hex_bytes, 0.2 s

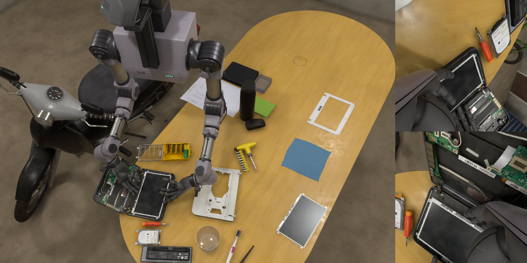R -394 1604 882, 89 17 -43, -23 97 -9, 96, tips 15 -12 123, 28 125 114, 5 128 121, -18 125 114, -40 102 103. L -260 1586 852, -97 -23 6, 24 -95 21, 96, tips 15 12 123, 30 -138 103, 5 -99 125, -15 -98 122, -44 -122 85. Base. Camera 1695, -5 80 59, 100 6 0

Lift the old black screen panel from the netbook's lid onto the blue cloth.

8027FC7FF80180580B00080080080080080080080081C7D880B7EC809800800800800800800800800800000800800800800800800800800800800800800800800800800800800
